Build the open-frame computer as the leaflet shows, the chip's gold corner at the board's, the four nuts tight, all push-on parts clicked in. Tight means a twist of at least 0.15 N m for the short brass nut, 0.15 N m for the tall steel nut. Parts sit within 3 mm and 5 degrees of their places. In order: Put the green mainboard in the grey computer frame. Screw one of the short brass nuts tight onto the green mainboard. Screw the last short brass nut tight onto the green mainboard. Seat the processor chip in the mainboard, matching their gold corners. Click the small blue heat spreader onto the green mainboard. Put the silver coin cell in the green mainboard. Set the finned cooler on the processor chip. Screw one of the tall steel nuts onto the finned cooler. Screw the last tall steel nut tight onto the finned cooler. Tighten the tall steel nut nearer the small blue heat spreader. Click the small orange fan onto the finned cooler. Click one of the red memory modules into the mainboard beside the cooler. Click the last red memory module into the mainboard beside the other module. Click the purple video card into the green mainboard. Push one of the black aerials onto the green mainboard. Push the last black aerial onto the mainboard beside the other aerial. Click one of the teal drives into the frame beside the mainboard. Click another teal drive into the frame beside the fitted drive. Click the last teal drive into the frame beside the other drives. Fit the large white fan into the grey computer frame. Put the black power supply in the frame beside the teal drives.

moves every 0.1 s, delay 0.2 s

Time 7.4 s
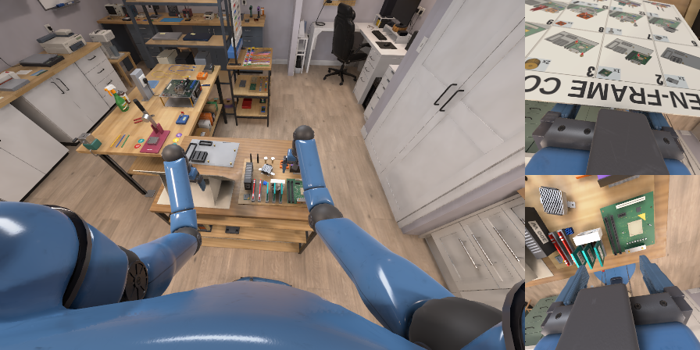C554 R539673378500600500599500486094e548629300 L417681360500600500599500486094e438647287 E508554

hold
E491500
E467499
E434497
E401496
E378495
E369495
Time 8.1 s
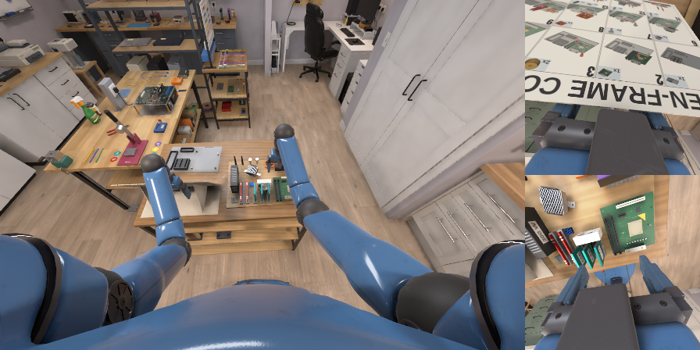C554 R504673383500600500599500510094e531629309 L389681337500600500599500510094e426647271 E494554

E375495
E395496
E428497
hold
hold
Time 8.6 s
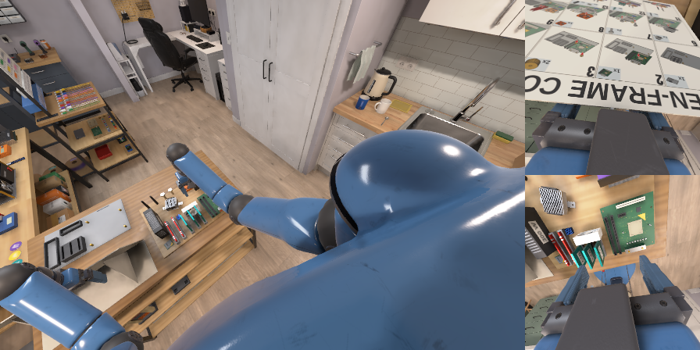C552 R411674353500600500573500569094e477630311 L348682247500600500573500568094e417648218 E457552

hold
hold
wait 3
B500499501
B500497502
B500494505
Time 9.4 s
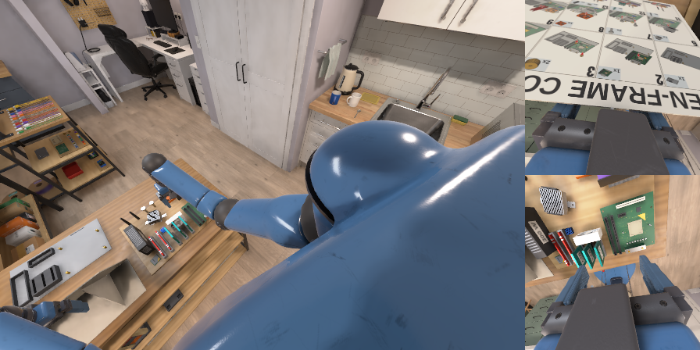C552 R407674350500600500571500571094e474630310 L347682243500600500571500571094e418648215 E455552

B501490507
B501486510
B501482513
L501499501 B501479515
B502476517
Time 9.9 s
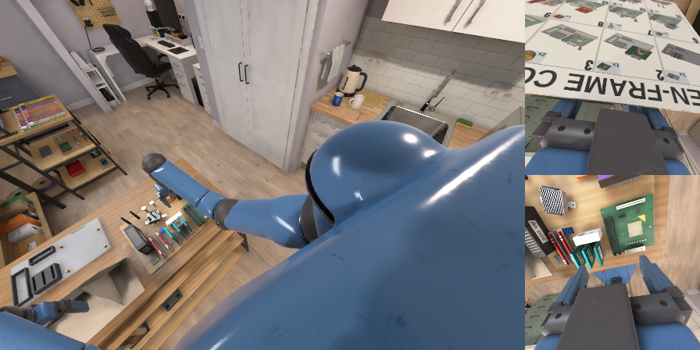C552 R407674350500600500571500571094e475630310 L347682243500600500571500571094e418648215 E455552

B502473520
B502470522
B502467524
B503464527
B503461529
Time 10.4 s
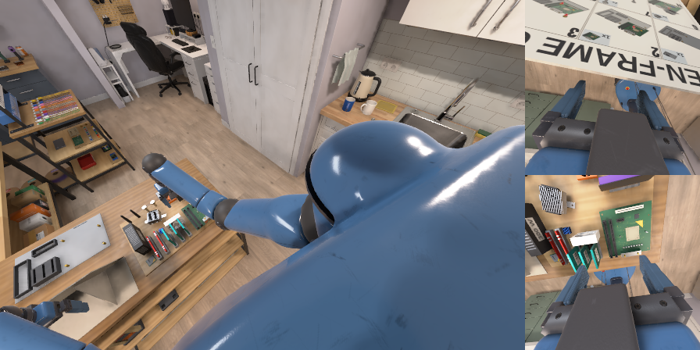C552 R407674350500600500571500571094e475630310 L347682243500600500571500571094e418648215 E455552

B503458531
B503455533
B504452535
B504450537
B505448539
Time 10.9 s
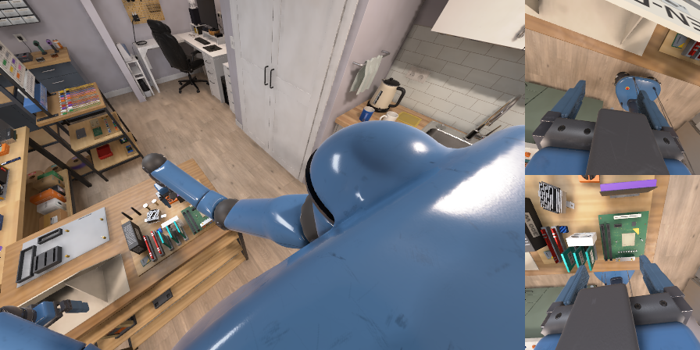C552 R407674350500600500571500571094e475630312 L347682243500600500571500571094e420648216 E455552

B505446540
B505443542
B505441543
B505439544
B506438546
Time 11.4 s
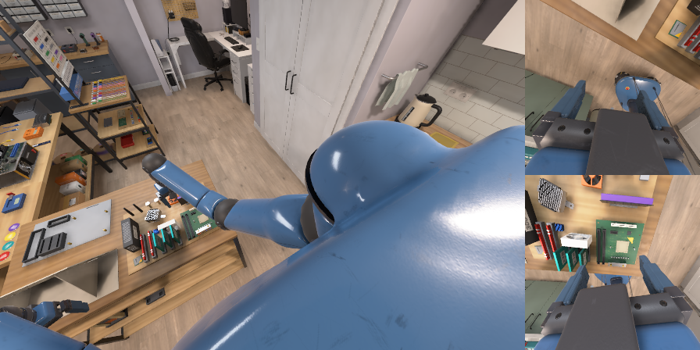C552 R407674350500600500571500571094e474630310 L347682243500600500571500571094e418648215 E455552

B506436548
B506435548
B506433549
B507432550
B506432551
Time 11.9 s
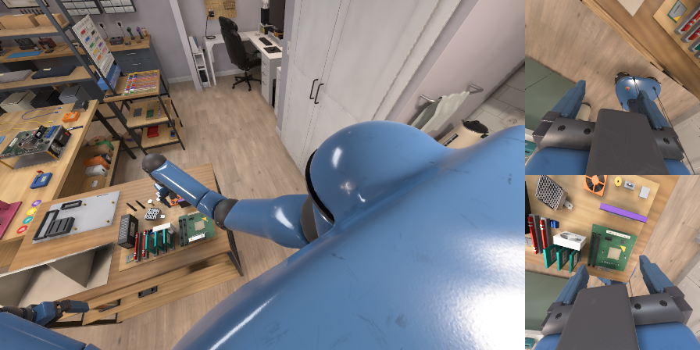C552 R407674350500600500571500571094e475630313 L347681243500600500571500571094e420648216 E455552

B506431551
B507430551
B507429552
R500500501 B507429553
B507429553
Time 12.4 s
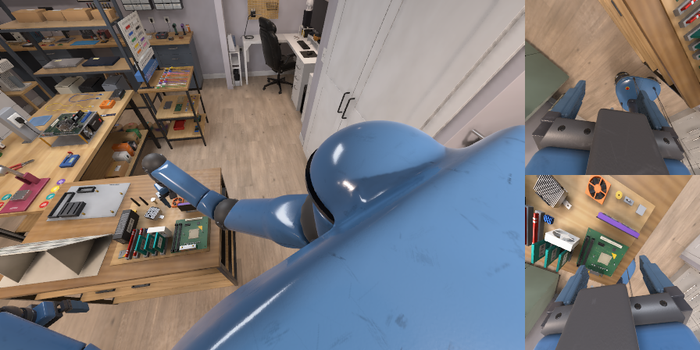C552 R407674351500600500571500571094e474630311 L347681243500600500571500571094e417648215 E455552

B507430552
B507430552
B507430552
B506431551
B506431550
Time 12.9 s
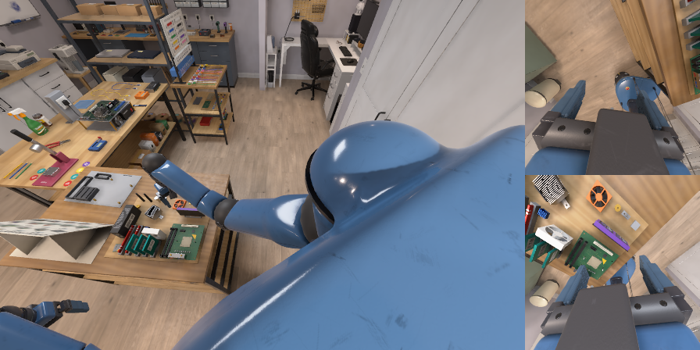C552 R407674350500600500571500571094e474630310 L347681243500600500571500571094e417648215 E455552

B506432550
B506433549
B506435548
B506436547
B506438546
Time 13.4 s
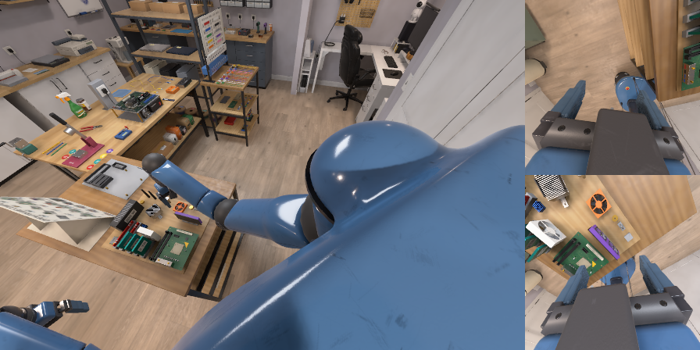C552 R407674350500600500571500571094e474630310 L347681243500600500571500571094e417648215 E455552

B506439545
B505441544
B505443542
B505445541
B505447539
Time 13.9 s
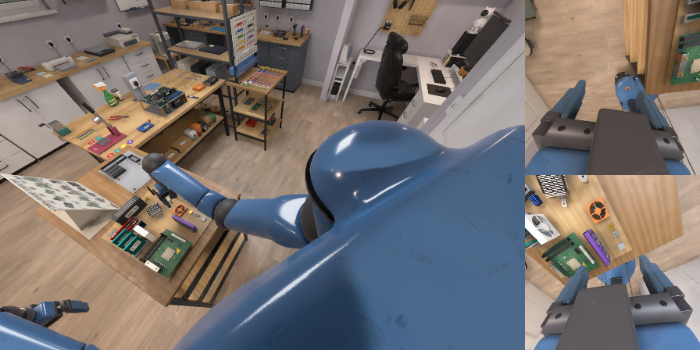C552 R407674350500600500571500571094e474630310 L347681243500600500571500571094e417648215 E455552

B504450537
B504452535
B503455533
B503458531
B503461529
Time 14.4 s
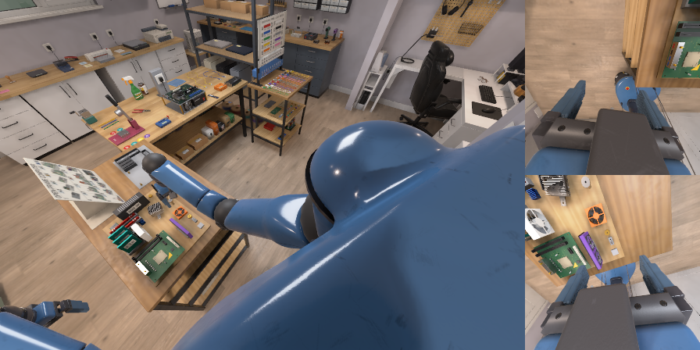C552 R407674350500600500571500571094e475630311 L347681243500600500571500571094e419648215 E455552

B503463527
B502466525
B502469523
B502473520
B501476518
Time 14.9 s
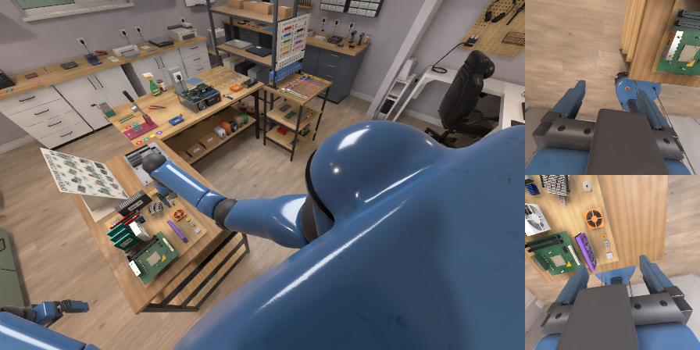C552 R407674350500600500571500571094e474630310 L347681242500600500571500571094e417648215 E455552

B501479515
B501483513
B501486510
B501489508
B500493505
